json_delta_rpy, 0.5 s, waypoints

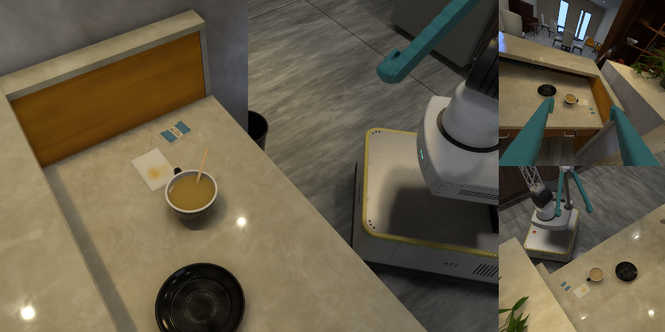R 506 406 1162, 76 29 -59, 51 -82 25, 189. Camera 557 1057 1570, 12 -61 -78, -98 -19 0

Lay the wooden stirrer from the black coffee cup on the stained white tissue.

{"arm": {"position": {"x": 58.8, "y": 17.3, "z": -53.7}, "rotation": {"roll": 0.0, "pitch": -5.8, "yaw": 9.7}, "grip": 0.69}}
